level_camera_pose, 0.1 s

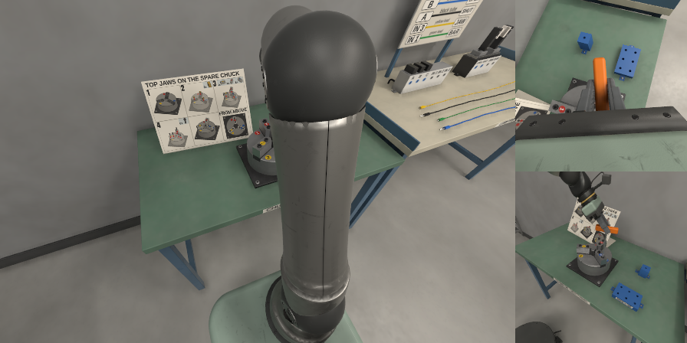R 147 383 631, 47 77 44, 69 -1 -73, 19. Camera 1487, 0 77 64, 100 0 0
R537596408547577544569499427019

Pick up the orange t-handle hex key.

R537597408547577544569500427000
